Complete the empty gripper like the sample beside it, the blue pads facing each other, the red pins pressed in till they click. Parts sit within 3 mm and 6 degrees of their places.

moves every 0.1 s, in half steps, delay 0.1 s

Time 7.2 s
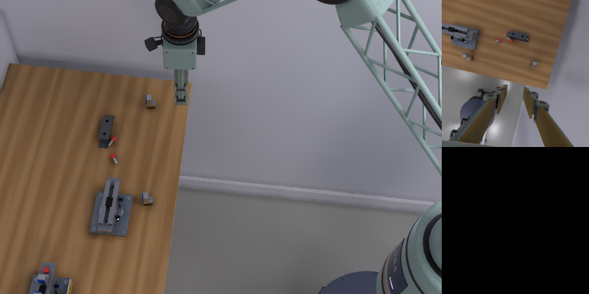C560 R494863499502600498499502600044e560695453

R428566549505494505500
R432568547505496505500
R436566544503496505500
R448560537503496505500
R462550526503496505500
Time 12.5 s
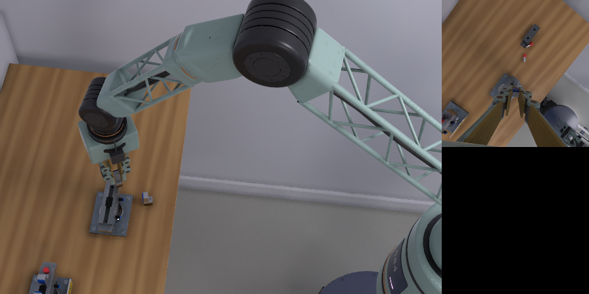C560 R456874438500600502591499542017e535705415

R483498409498538500500
R484502411498536500500
R483508416498536500500
R484514422496534501500
R489522439496528501500
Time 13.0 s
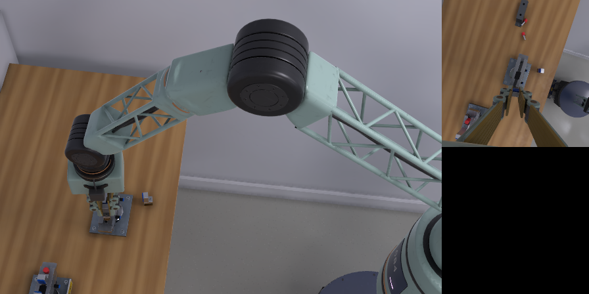C560 R450875412501600502600499505017e532705401

R494526460498520500500
R495524487498512502500
R499518504
R500510510
R501504506
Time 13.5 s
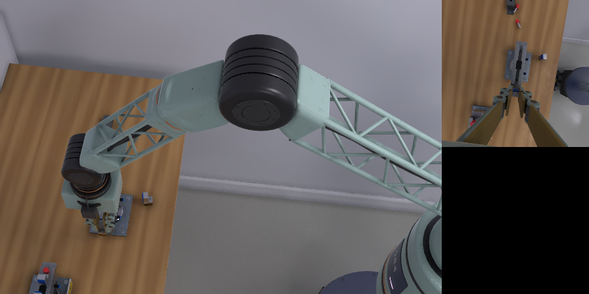C560 R449880406500600501600500492017e529709396

hold
R500500500
hold
hold
hold
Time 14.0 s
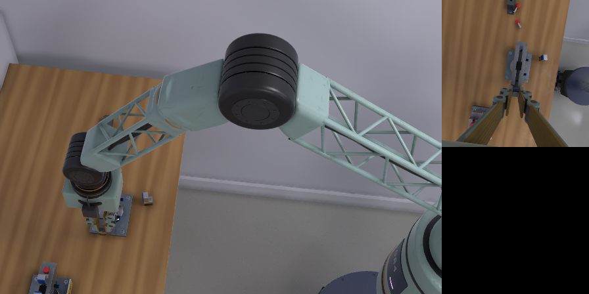C560 R449881407500600500600500492017e529709397

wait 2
R501506504
R501510506498500498500
R501510506
R502504508
R502504510
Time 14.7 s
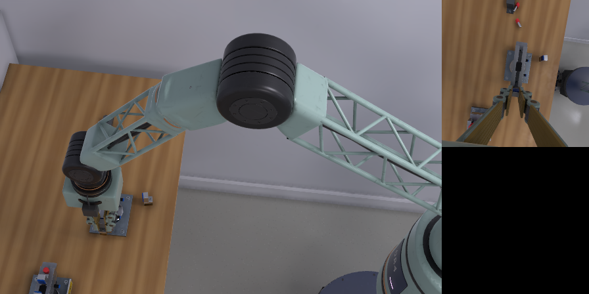C560 R449882407501600499600499492017e528710398

R501504514
R502502520
R503502526
R502502530
R503502532
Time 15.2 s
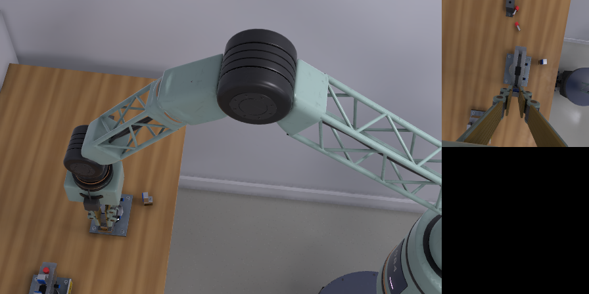C560 R450882412500600499600500492017e528711401

R502502530
R502500528
R501500522
R501500516
R500500508
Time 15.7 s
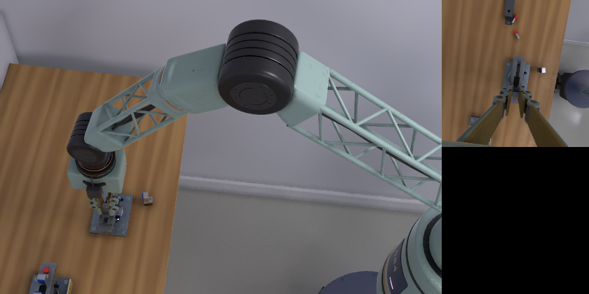C560 R450882419500600499600500492017e529711405

R501500504
hold
hold
hold
hold
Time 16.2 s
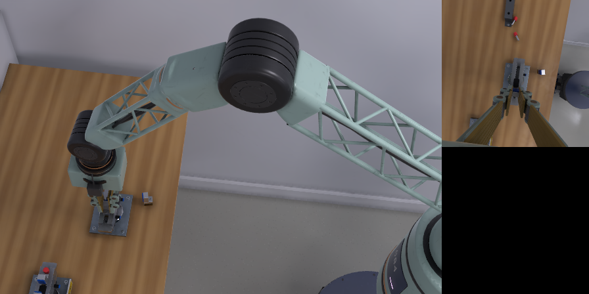C560 R450882420500600499600500492017e529711406

hold
hold
hold
R502502500500500500527
hold
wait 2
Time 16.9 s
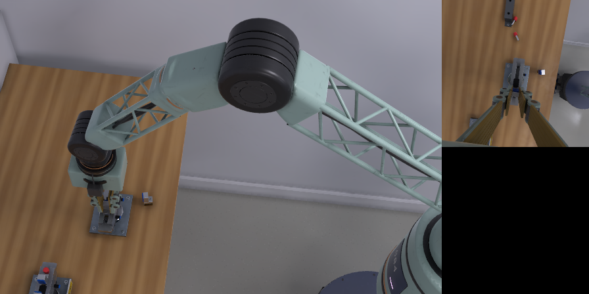C560 R451882420500600500600500492023e529711406

hold
hold
R498492500
R500480500
R502464502500492500500
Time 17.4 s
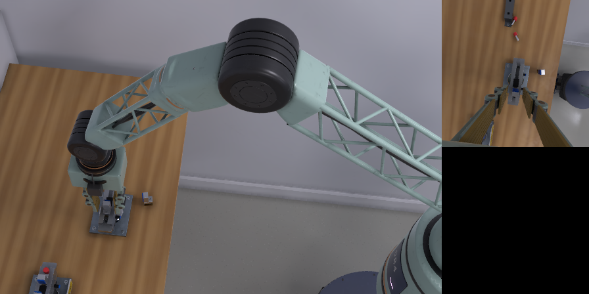C560 R450881420500600500600500492044e529711406

R507448505500480500500
R517450511500464500500
R528466519500446500500
R535490523500434498500
R538502527500430498500
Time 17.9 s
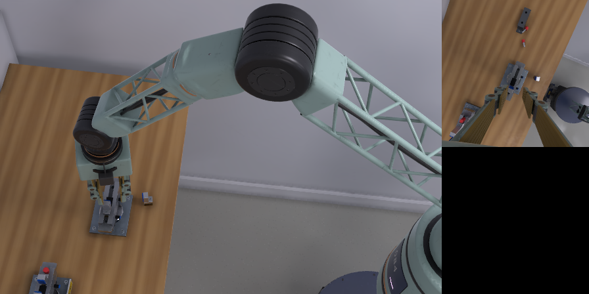C560 R455871423499600500597501524044e535702406

R538510527500430498500
R538514525500432498500
R535518523500432500500
R535522523502432500500
R533526522502430500500
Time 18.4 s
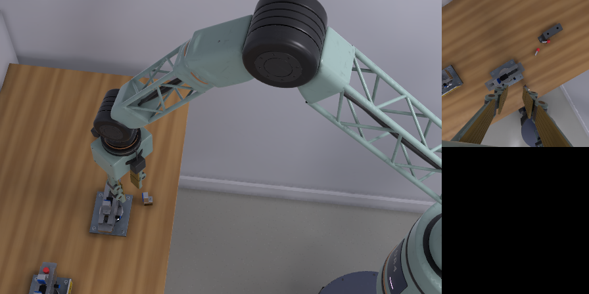C560 R465874429499600499564501577044e538699411

R530530518502430498500
R526532519500432498500
R526536517500434498500
R519536512500440500500
R514532507500450500500
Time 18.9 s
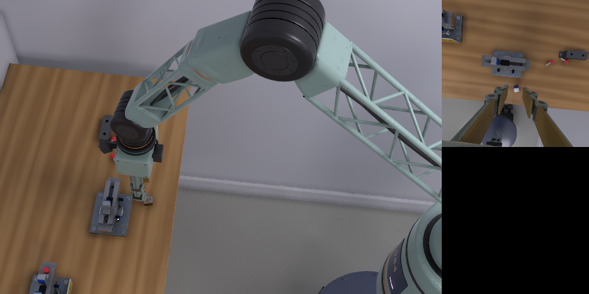C560 R472882434500600500512500599044e538702416

R509528504502466500500
R505526503502484500500
R502522500500494500500
R500512500
R500504500
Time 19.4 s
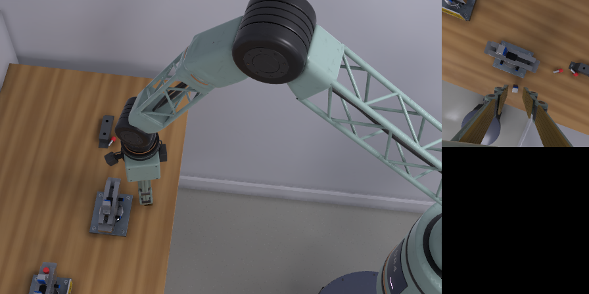C560 R474890435500600500484500599044e535706418

hold
hold
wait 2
R500512500
R500524500
R500536500
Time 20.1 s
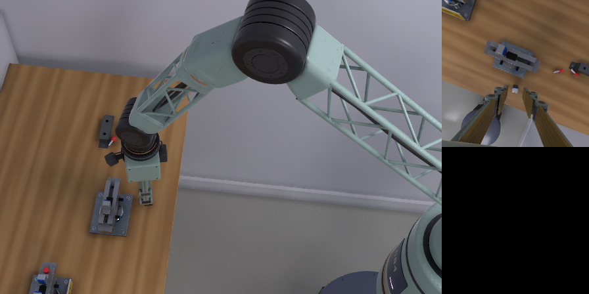C560 R474890435500600500485500599044e535707418

R500536500502502502500
R502530500
R502520498500500502492
R500510500
R500504500500500500500
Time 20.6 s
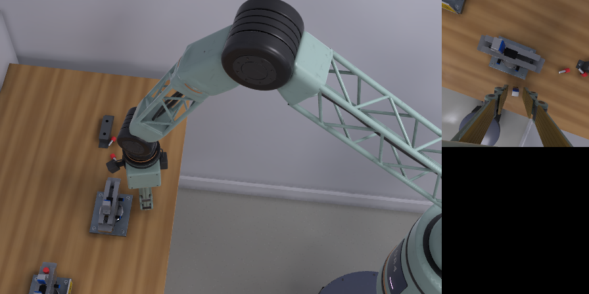C560 R474899435500600500485500599043e531712418

R500502500
hold
hold
R500500500500500500464
hold
hold
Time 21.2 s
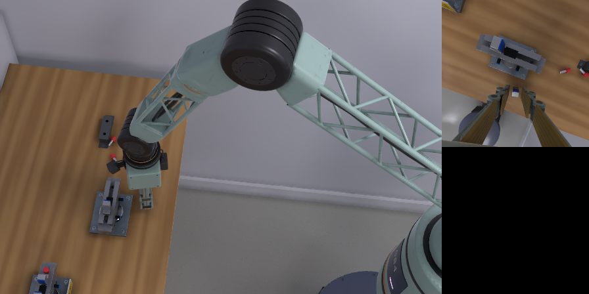C560 R474899435500600500485500599036e531713419

hold
hold
hold
hold
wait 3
R498486500500498500500
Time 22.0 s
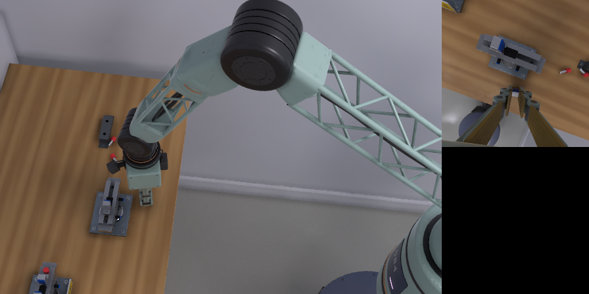C560 R474899435500600500485500599017e531713419

R498472500500494500500
R493456504500478500500
R486450509500458500500
R476446513500442498500
R471446516500434498500
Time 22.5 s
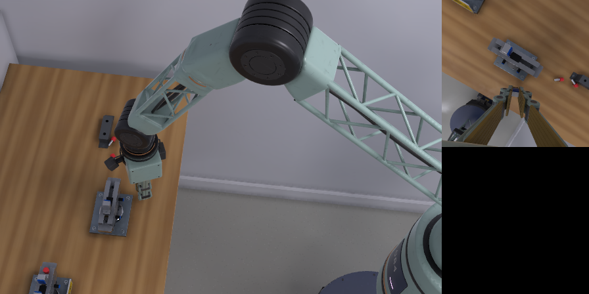C560 R472890436499600500464499593017e534707418

R465452519500432498500
R462458522500432500500
R458462523500432500500
R454466526500432500500
R452478526500432502500
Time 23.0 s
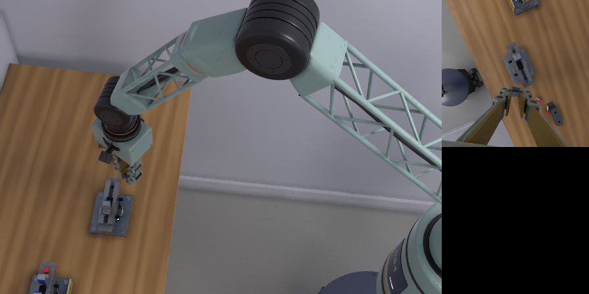C560 R462878442501600500416501554017e536705419

R454492526500436502500
R465508517500448502500
R475520507500462502500
R487522497500478502500
R496520489
